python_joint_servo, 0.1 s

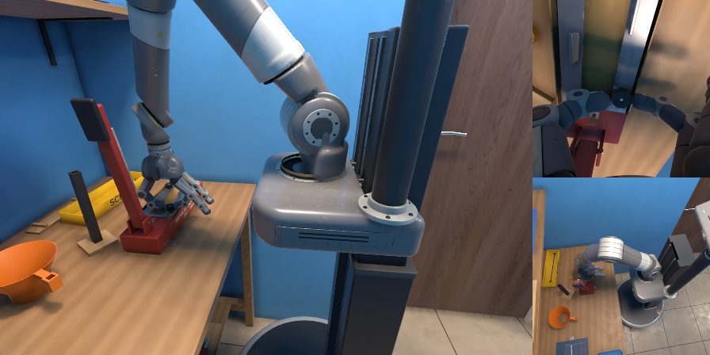R joints -13 33 -32 127 29 34 115, 462 -111 78, 0 0 -100, -99 -15 0, 27, tips 0 -26 157, 30 115 165, 0 24 159, -30 115 165. Torso joints 811. Base. Camera 85 561 511, 11 -90 -43, -99 -12 -1
arm.servo_j([-0.232, 0.573, -0.564, 2.224, 0.500, 0.586, 2.002])
arm.gripper.move(0.027)
arm.move_thumb(0.000, -0.026, 0.157)
arm.move_index(0.030, 0.115, 0.165)
arm.move_middle(0.000, 0.024, 0.159)
arm.move_ring(-0.030, 0.115, 0.165)
torso.move(0.811)
base.move(0.000, 0.000, 0.000)

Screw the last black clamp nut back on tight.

arm.servo_j([-0.127, 0.543, -0.448, 2.221, 0.378, 0.552, 1.647])
arm.gripper.move(0.019)
arm.move_thumb(0.000, -0.021, 0.158)
arm.move_index(0.030, 0.125, 0.157)
arm.move_middle(0.000, 0.020, 0.160)
arm.move_ring(-0.030, 0.125, 0.157)
